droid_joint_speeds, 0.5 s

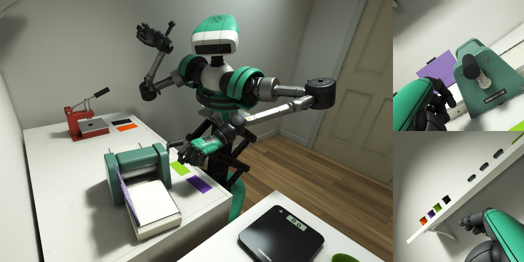R joints 67 29 -17 143 35 -63 106, 422 -19 1280, 28 96 3, 87 -27 42, 96, tips 15 -12 123, 21 106 124, 4 106 125, -13 107 122, -28 104 102. L joints 53 107 -55 132 29 -21 74, 508 337 890, 41 -11 -91, -90 8 -42, 27, tips 16 -18 109, 16 -76 109, 6 -44 74, -9 -40 66, -21 -39 59. Torso joints 163. Camera 874 793 1325, -58 -67 -45, -78 63 7

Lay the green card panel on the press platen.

[0.00, 0.00, 0.00, 0.00, 0.00, 0.00, 0.00, 0.00, 0.000, 0.000, 0.000, 0.000, 0.000, 0.000, 0.000, 0.000, 0.000, 0.000, 0.000, 0.000, 0.000, 0.000, 0.000, -0.34, -0.28, 0.40, 0.18, 0.68, -0.69, -0.42, 0.69, 0.000, 0.000, 0.000, 0.000, 0.000, 0.000, 0.000, 0.000, 0.000, 0.000, 0.000, 0.000, 0.000, 0.000, 0.000, 0.000]
